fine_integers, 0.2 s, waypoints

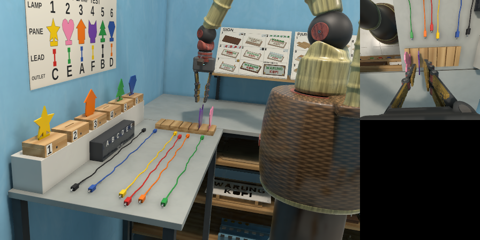R 475 -316 158, 0 0 -100, 100 2 0, 22. Base. Camera 206 1171 471, 23 -94 -27, -97 -25 6
47497,-31584,15812,22017,22403,72,2198,0,0,0

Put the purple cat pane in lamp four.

46959,-31670,15535,22038,22425,-20,2200,-3,2,-1
